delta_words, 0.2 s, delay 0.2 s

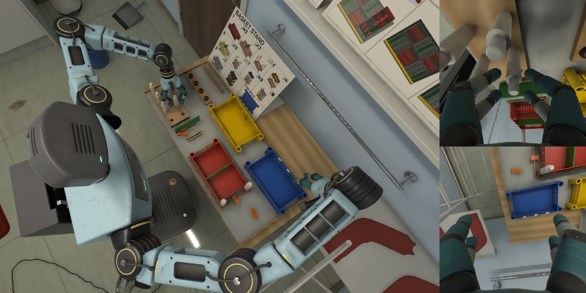R 300 697 68, 0 100 0, -39 0 92, 112, tips 19 -66 131, 19 66 131, -19 66 131, -19 -66 131. L -159 965 526, 11 93 -35, 95 0 30, 32, tips 18 24 131, 19 -24 131, -19 -24 131, -19 25 131. Base. Camera 1066, 4 95 31, 100 -4 0

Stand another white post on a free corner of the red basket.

R right 0i500500500m500500500 L right 2 near 2 close 1t500501500i500499500m500500500r500500500 B500500500
